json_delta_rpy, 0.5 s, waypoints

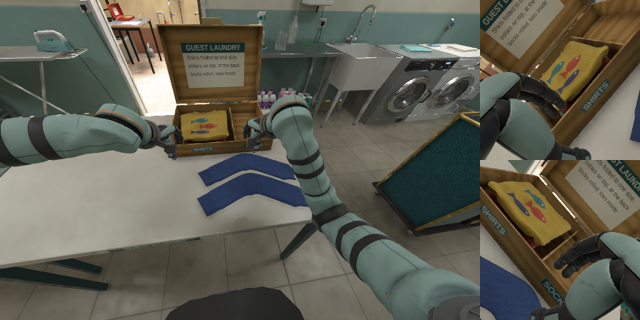R 545 -116 975, 13 10 -99, 97 20 15, 49, tips 12 9 104, 18 71 105, 3 70 105. L 544 113 975, 13 -9 -99, -97 20 -15, 49, tips 13 -8 104, 18 -70 105, 3 -70 105. Base. Head -9 37. Camera 165 -17 1316, 67 -12 -74, -15 -99 2

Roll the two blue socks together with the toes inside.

{"right": {"position": {"x": 5.9, "y": 3.3, "z": -2.9}, "rotation": {"roll": -0.2, "pitch": 0.3, "yaw": 0.0}, "thumb": {"thumb_x": 0.1, "thumb_y": -0.1, "thumb_z": 0.0}, "index": {"index_x": 0.0, "index_y": 0.1, "index_z": 0.0}, "middle": {"middle_x": 0.0, "middle_y": 0.1, "middle_z": 0.0}}, "left": {"position": {"x": 5.7, "y": 3.5, "z": -3.7}, "rotation": {"roll": -0.1, "pitch": 0.4, "yaw": 0.0}, "grip": 0.62, "thumb": {"thumb_x": 0.1, "thumb_y": 0.2, "thumb_z": 0.0}, "index": {"index_x": 0.0, "index_y": -0.2, "index_z": 0.0}, "middle": {"middle_x": 0.0, "middle_y": -0.2, "middle_z": 0.0}}, "base": {"forward": -2.5, "left": -1.0, "turn_left": 0.0}, "head": {"pan": -0.1, "tilt": 0.0}}
